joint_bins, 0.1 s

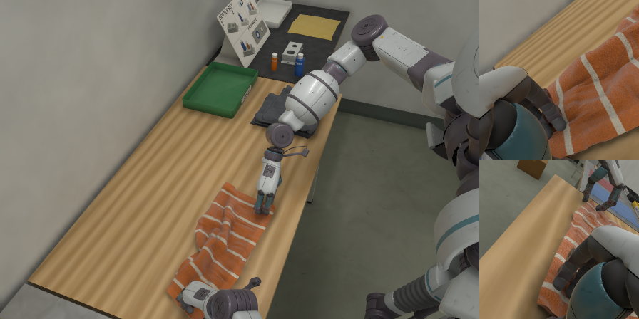R joints 97 65 -118 110 113 -26 -62, 523 -232 23, 2 7 -100, 18 98 7, 38, tips 22 29 153, 30 87 155, 6 87 154. L joints 56 56 -67 114 27 -49 48, 631 191 23, 7 -3 -100, -94 33 -8, 37, tips 21 -29 153, 30 -87 154, 6 -87 154. Torso joints 514. Base. Camera 398 674 1136, 17 -69 -70, -97 -24 0

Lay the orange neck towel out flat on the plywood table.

128 127 128 128 127 129 130 41 128 129 128 128 128 128 128 127 128 128 127 128 127 128 128 127 60 128 128 128 128 128 128 128 129 128 128 128 128 128
